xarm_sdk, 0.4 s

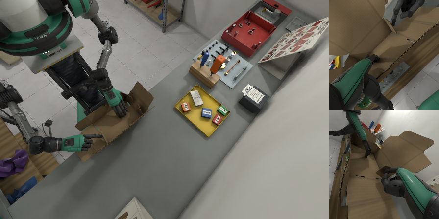R 476 -148 850, 20 31 -93, 51 78 37, 0, tips 33 78 94, 28 109 122, 5 41 64, -9 38 59, -22 38 54. L 376 64 826, -9 1 -100, -98 15 9, 96, tips 15 36 106, 21 -130 106, 4 -133 107, -13 -131 104, -30 -124 85. Base. Camera 813 1 1673, -24 30 -92, 68 73 6
right.set_servo_cartesian([476.2, -148.0, 850.4, 158.6, 0.0, 146.9])
right.set_gripper_position(0)
right.move_thumb(32.8, 78.1, 94.4)
right.move_index(28.4, 109.0, 121.7)
right.move_middle(5.0, 40.6, 64.2)
right.move_ring(-9.4, 37.6, 59.2)
right.move_little(-21.9, 37.7, 54.4)
left.set_servo_cartesian([375.9, 64.4, 826.3, 174.6, -0.4, -98.9])
left.set_gripper_position(850)
left.move_thumb(14.7, 36.4, 106.2)
left.move_index(21.1, -129.9, 106.4)
left.move_middle(3.9, -132.6, 106.9)
left.move_ring(-12.6, -130.7, 104.5)
left.move_little(-30.3, -123.9, 84.9)
base.move(0.0, 0.0, 0.0)

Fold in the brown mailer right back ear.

right.set_servo_cartesian([481.3, -118.3, 849.1, 161.4, -0.1, 141.7])
right.move_thumb(32.8, 78.1, 94.5)
right.move_index(29.5, 110.4, 121.5)
right.move_little(-21.8, 37.7, 54.3)
left.set_servo_cartesian([373.5, 65.4, 819.3, 172.0, -0.5, -98.9])
left.move_thumb(14.6, 36.7, 106.7)
left.move_index(20.7, -130.3, 106.7)
left.move_middle(4.0, -123.7, 112.9)
left.move_ring(-12.5, -131.3, 104.7)
left.move_little(-30.2, -125.4, 83.1)
